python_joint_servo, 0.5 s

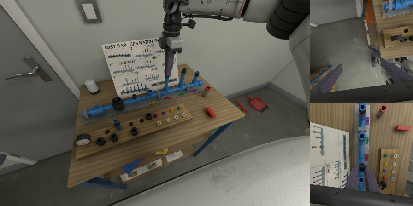R joints 116 29 -117 68 -64 87 -53, 567 -233 172, 0 0 -100, -100 8 0, 20. L joints 119 85 -95 122 106 -109 39, 319 385 190, 0 0 -100, 0 -100 0, 128. Torso joints 359. Base. Head -18 49. Camera 144 -24 465, 63 -21 -75, -31 -95 0
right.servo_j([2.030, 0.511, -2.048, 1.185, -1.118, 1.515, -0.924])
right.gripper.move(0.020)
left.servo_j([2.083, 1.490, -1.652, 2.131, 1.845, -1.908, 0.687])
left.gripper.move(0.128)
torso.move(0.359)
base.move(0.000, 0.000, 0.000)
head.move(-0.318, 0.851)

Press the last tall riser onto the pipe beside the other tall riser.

right.servo_j([2.030, 0.510, -2.044, 1.184, -1.119, 1.517, -0.931])
right.gripper.move(0.040)
left.servo_j([2.083, 1.491, -1.653, 2.131, 1.844, -1.907, 0.686])
